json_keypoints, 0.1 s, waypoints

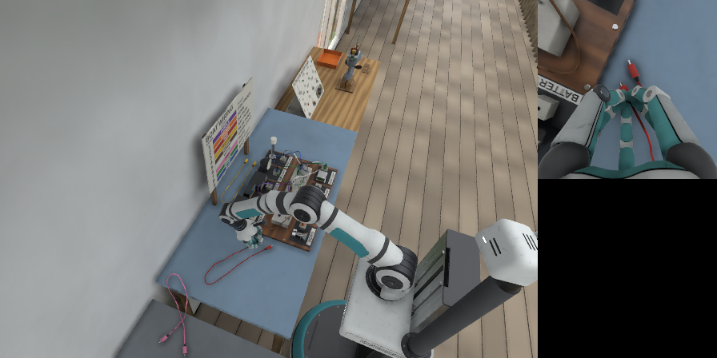R 595 -97 849, -43 -18 -88, 37 86 -36, 8, tips 0 -11 145, 10 -3 145, 9 9 146, -9 9 146, -11 -4 144. Base. Camera 299 633 2196, 22 -62 -76, -93 -38 4
{"arm": {"points": [646.6, -75.2, 955.2, 589.8, -109.4, 854.2, 600.4, -85.3, 844.1], "thumb": [0.0, -10.8, 144.9], "index": [9.9, -3.3, 144.7], "middle": [9.5, 9.1, 145.9], "ring": [-8.9, 8.7, 145.6], "little": [-10.7, -3.8, 144.4]}, "base": [0.0, 0.0, 0.000]}

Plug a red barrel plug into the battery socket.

{"arm": {"points": [644.9, -122.3, 966.3, 604.3, -96.7, 855.8, 608.3, -77.7, 860.6], "thumb": [0.0, -8.1, 143.9], "index": [6.6, -2.4, 142.1], "middle": [3.6, 4.7, 142.3], "ring": [-3.1, 4.0, 142.0], "little": [-6.1, -2.3, 141.8]}, "base": [-0.1, 0.2, 0.000]}
